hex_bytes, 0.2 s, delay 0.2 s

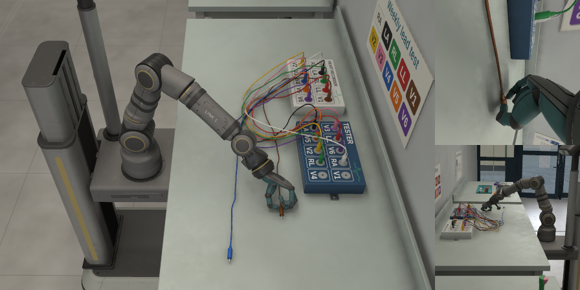R 169 1059 765, -2 76 -65, 100 0 -2, 6, tips 15 26 90, 15 53 91, 6 37 62. Base. Camera 1917, -1 72 69, 100 1 0

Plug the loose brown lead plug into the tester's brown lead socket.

800800800800800800FBF7FE7EA7F57FE7FE7F7800800800800800800
